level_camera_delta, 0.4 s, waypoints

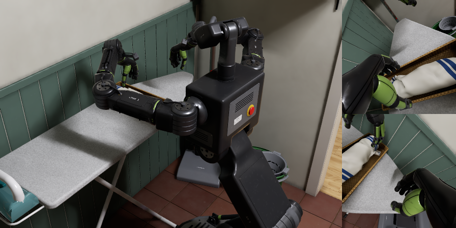R 33 888 1759, 0 100 -1, -81 0 58, 22, tips 15 28 125, 21 66 125, 4 65 125, -13 66 122, -27 68 109. L -195 930 1691, -4 100 -6, -46 -7 -88, 79, tips 15 0 125, 21 -94 126, 4 -94 125, -13 -94 122, -27 -92 108. Base. Camera 1947, 0 55 83, 100 0 0

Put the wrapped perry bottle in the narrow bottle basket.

R500500499500500500501t500499500l500500500 L496455411505488496501t500501500i500499500m500500500r500500500l499496498 B500500500
